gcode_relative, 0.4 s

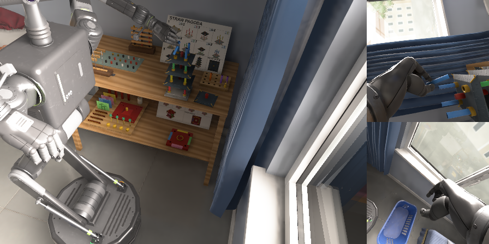R 206 -336 1231, 1 0 -100, 100 8 1, 23, tips 15 20 125, 15 73 125, 7 44 74, -10 40 66, -22 39 59. L 300 528 1102, 76 37 -53, -51 84 -16, 4, tips 15 -28 125, 17 -49 125, 6 -45 64, -10 -42 57, -22 -41 52. Base. Camera 577 -651 1757, -12 70 -70, 97 25 8

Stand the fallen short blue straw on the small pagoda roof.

T2 G91 G1 X-11.8 Y16.9 Z-5.3 A8.8 B-9.9 C-5.7 S0.0
